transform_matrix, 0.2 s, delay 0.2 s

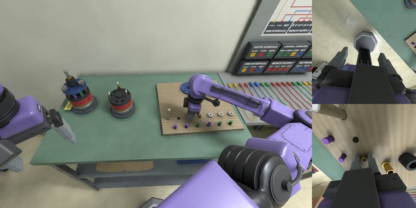R 356 -419 33, 0 0 -100, 74 -68 0, 26. L 349 85 307, 0 0 -100, 0 -100 0, 94. Base. Head -34 49. Camera 115 -44 592, 55 -37 -75, -57 -83 0
right matrix: 0.675 0.738 -0.002 0.356 0.738 -0.675 -0.001 -0.419 -0.003 -0.001 -1.000 0.033; gripper: 0.026
left matrix: 1.000 0.001 0.001 0.349 0.001 -1.000 0.000 0.085 0.001 0.000 -1.000 0.307; gripper: 0.094
base: 0.000 0.000 0.000
head: -0.600 0.848

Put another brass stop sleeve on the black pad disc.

right matrix: 0.675 0.738 -0.002 0.356 0.738 -0.675 -0.001 -0.419 -0.002 0.000 -1.000 0.036; gripper: 0.007
left matrix: 1.000 0.001 0.001 0.349 0.001 -1.000 0.000 0.085 0.001 0.000 -1.000 0.306
